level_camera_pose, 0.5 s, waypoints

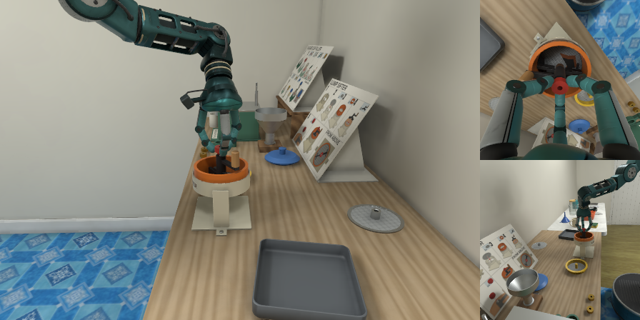R -45 236 689, 0 100 0, -27 0 96, 22, tips 0 -20 151, 18 10 152, -15 8 150. Base. Camera 412, 0 36 93, 100 0 0
R489559422500600500473500596022t500500500i500500500m500500500 B500500500

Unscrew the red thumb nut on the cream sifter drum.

R488558422500600500406500533007t500517492i478486486m518490489
